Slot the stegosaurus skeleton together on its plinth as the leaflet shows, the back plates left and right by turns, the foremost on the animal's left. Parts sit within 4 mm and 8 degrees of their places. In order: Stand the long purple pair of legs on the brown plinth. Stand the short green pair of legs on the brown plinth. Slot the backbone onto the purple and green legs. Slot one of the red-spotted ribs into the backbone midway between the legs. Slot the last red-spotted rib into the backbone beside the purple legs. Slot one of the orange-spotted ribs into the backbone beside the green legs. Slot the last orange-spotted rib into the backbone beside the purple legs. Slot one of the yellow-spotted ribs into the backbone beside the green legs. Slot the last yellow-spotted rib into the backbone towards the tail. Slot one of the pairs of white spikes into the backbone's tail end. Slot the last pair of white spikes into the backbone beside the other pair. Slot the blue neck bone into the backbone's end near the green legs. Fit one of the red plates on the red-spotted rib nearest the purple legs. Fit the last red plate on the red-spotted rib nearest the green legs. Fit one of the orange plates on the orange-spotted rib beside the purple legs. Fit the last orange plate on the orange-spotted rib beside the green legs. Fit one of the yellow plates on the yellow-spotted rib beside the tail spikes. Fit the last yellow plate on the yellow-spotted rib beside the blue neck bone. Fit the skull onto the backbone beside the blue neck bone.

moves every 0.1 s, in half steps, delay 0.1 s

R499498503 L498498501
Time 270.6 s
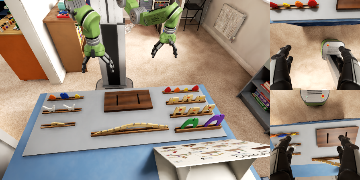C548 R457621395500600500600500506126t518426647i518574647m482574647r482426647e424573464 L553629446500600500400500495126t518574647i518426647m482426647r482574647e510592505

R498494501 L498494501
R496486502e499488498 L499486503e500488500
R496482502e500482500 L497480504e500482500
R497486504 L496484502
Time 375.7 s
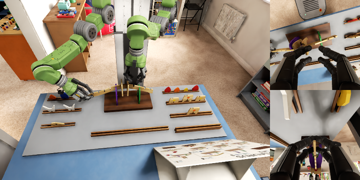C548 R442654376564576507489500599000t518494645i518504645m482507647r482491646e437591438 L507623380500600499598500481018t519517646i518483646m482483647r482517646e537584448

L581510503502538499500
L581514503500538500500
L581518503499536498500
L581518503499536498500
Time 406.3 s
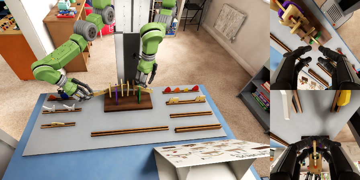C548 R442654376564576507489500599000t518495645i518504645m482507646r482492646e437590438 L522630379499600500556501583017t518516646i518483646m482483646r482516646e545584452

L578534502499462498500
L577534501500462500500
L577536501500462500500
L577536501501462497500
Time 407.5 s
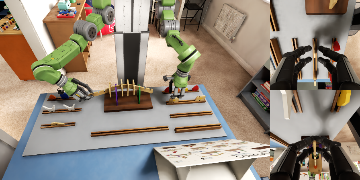C548 R442654376564576507489500599000t518495645i518504645m482507646r482492646e437590438 L562650379500600500491500600017t518516646i518483646m482483646r482516646e555592456

L504510503
hold
hold
hold
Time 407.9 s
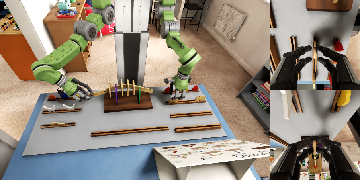C548 R442654376564576507489500599000t518495645i518504645m482507646r482492646e437590438 L563653379500600501489499599017t518516646i518483646m482483646r482516646e556593456

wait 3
L501506502497500499500
L503516501
L501524502
L501524502t500498500i500502500m500502500r500498500
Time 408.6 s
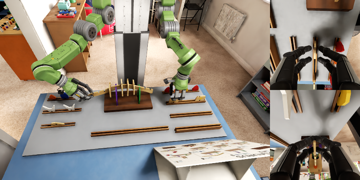C548 R442654376564576507489500599000t518495645i518504645m482507646r482492646e437590438 L563654379500600499489501599017t518516646i518483646m482483646r482516646e556594456

L501520502t500496500i500504500m500505500r500496500
L502514504t500496500r500496500
Lt500496500i500504500m500505500r500496500
L501500502t500496500i500504500m500505500r500496500
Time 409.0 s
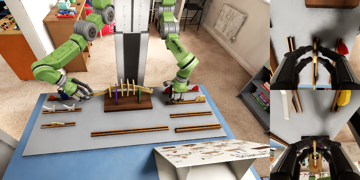C548 R442654376564576507489500599000t518495645i518504645m482507646r482492646e437590438 L564659379500600500489500599011t518513646i518486646m482486647r482514646e556595456

Lt500496500i500504500m500505500r500496500
Lt500496500i500504500m500505500r500496500
Lt501500500i500504500m500501500r500495500
L501498502t500495498i500507497m500508496r500493497
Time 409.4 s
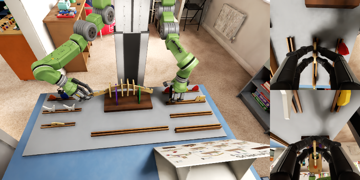C548 R442654376564576507489500599000t518495645i518504645m482507646r482492646e437590438 L564659379500600499489501599004t518509647i518489646m482490647r482510647e556595456

L501488502t500485492i500521489m500523488r500478488
L499474503t500475486i500532479m500535477r500467478
L497464504500502500500t500474484i500535476m500537474r500464475
L493462504500506500500r500465476
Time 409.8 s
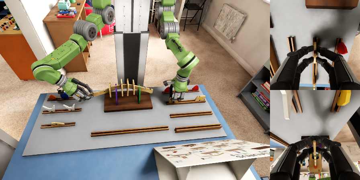C548 R442654376564576507489500599000t518495645i518504645m482507646r482492646e437590438 L563656379500600499489501599000t518508646i518492646m482492646r482508646e555594456

L486462503500516500500m500536475
L479462504500524500500t500476485
L472464508500530500500
L466466509500534500500
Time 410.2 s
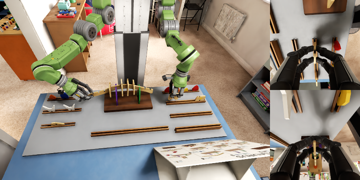C548 R442654376564576507489500599000t518495645i518504645m482507646r482492646e437590438 L561649379500600499499501600000t518507645i518492645m482492646r482508646e555592457

L463466508500538500500
L463468508503538501500
L465468507503538501500
L465470507501538502500
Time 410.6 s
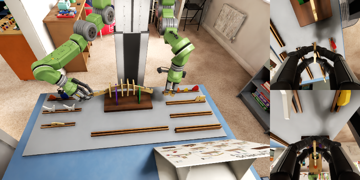C548 R442654376564576507489500599000t518495645i518504645m482507646r482492646e437590438 L553642381500600499525501597000t519507645i518492645m482492646r482508646e553589458

L463470508500538500500
L463470508500538500500
L463472508500538500500
L465474507501538502500
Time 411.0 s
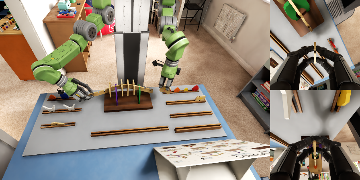C548 R442654376564576507489500599000t518495645i518504645m482507646r482492646e437590438 L545636382500600499550500586000t519507645i518492645m482492646r482508646e551587458

L465474507501538502500
L463474508500538500500
L463476508500538500500
L465480507500538500500
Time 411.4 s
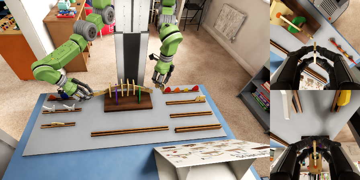C548 R442654376564576507489500599000t518495645i518504645m482507646r482492646e437590438 L538630383500600499572500569000t519507645i518492645m482492646r482508646e549585458

L465484507501538502500
L465486507501538502500
L463490508500536500500
L463494508500536500500
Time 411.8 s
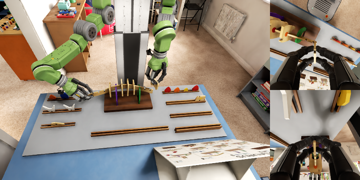C548 R442654376564576507489500599000t518495645i518504645m482507646r482492646e437590438 L530627384500600500588500547000t519507645i518492645m482492646r482508646e547584457

L465498507500536500500
L468504508501534502500
L474512507501528502500
L480518506498522501500
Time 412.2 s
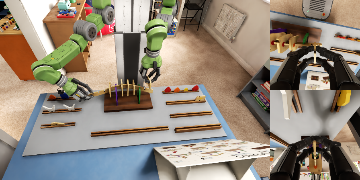C548 R442654376564576507489500599000t518495645i518504645m482507646r482492646e437590438 L522627385500600500597500523000t519507645i518492645m482492646r482508646e545584456

L488520504498514501500
L496518505500508500500
L501510502
L501504502
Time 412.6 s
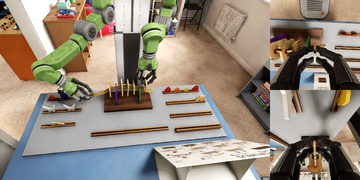C548 R442654376564576507489500599000t518495645i518504645m482507646r482492646e437590438 L519631385500600500599500512000t519507645i518492645m482492646r482508646e544587456

hold
hold
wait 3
L502502504500502500500
L502504504500504500500
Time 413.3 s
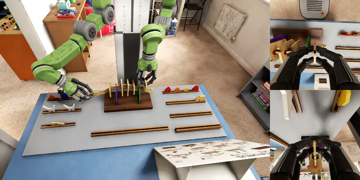C548 R442654376564576507489500599000t518495645i518504645m482507646r482492646e437590438 L519631385500600500599500511000t519507645i518492645m482492646r482508646e544587456

L502510504498504501500
L502514504
L504518503
L501518502
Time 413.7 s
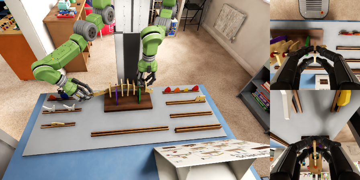C548 R442654376564576507489500599000t518495645i518504645m482507646r482492646e437590438 L519634385500600500600500509000t519507645i518492645m482492646r482508646e544589457

L501514502
L502512504
L501510502
L501510502
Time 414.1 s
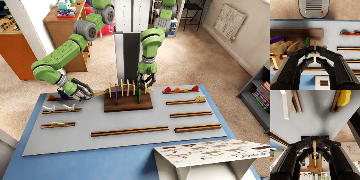C548 R442654376564576507489500599000t518495645i518504645m482507646r482492646e437590438 L519636385500600499600500509000t519507645i518492645m482492646r482508646e544590457

L502512504
L504516503
L504518503
L501516502
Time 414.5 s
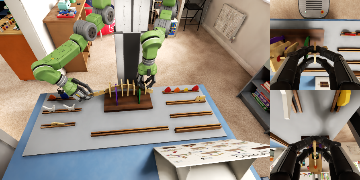C548 R442654376564576507489500599000t518495645i518504645m482507646r482492646e437590438 L519639385500600499600501509000t519507645i518492645m482492646r482508646e544592457

L502512504
hold
Le498526492
hold
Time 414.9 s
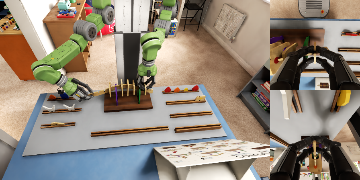C548 R442654376564576507489500599000t518495645i518504645m482507646r482492646e437590438 L519640385499600499600501509000t519507645i518492645m482492646r482508646e544592457

Le498522492
hold
hold
L501502502t499482490i501528484m501528484r501472484
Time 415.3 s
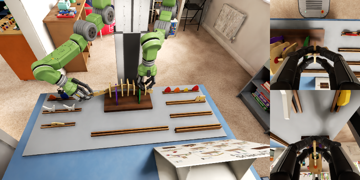C548 R442654376564576507489500599000t518495645i518504645m482507646r482492646e437590438 L519640385499600499600501509000t519507645i518492645m482492646r482508646e544594457

L502498504t500494497i500510496m500510496r500490496
Lt500501500i500499500m500499500r500501500
Lt500501500
Lt500501500i500498500m500499500r500501500
L501496502t500502500i500498500m500499500r500502500
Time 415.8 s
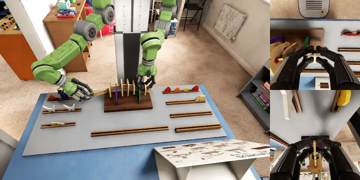C548 R442654376564576507489500599000t518495645i518504645m482507646r482492646e437590438 L519640385500600499600501509004t518509646i518490646m482490646r482510646e544594457

L504488503500502500500t500503500i500497500m500497500r500503500
L507476501500504500500t500502499m500497499r500503499
L519470502500508500500i500499499m500498499r500501499
L530468502500514500500t500501500i500499500m500497500r500502500
